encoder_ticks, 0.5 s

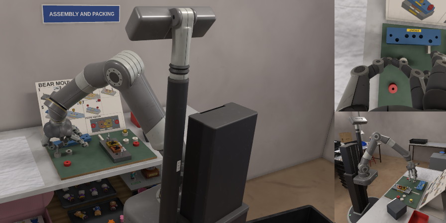R joints -48 25 -31 106 -19 36 122, 658 162 69, 44 -15 -88, -20 -98 6, 5, tips 0 -16 175, 30 109 169, 0 12 177, -30 109 169. Torso joints 597. Base. Camera -639 730 812, 67 -63 -38, -66 -75 6
1499,2333,1697,3255,1830,2453,3433,5,0,-16,175,30,109,169,0,12,177,-30,109,169,597,0,0,2048

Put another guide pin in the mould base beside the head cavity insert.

1477,2230,1657,3333,1779,2468,3422,0,0,2,167,30,97,175,0,-16,162,-30,97,175,597,0,0,2048
